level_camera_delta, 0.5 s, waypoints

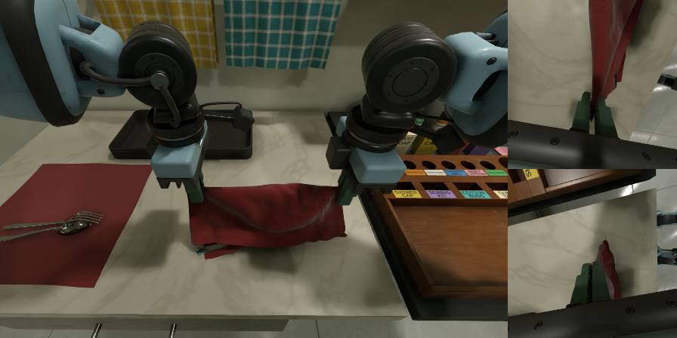R 151 291 228, 1 100 0, -1 0 -100, 3. L -97 291 236, 0 100 -1, -1 -1 -100, 8. Base. Head 0 45. Camera 1203, 0 71 71, 100 0 0

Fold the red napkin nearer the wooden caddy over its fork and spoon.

R500483503499501500499 L499483500500500500499 B500500500 E499500
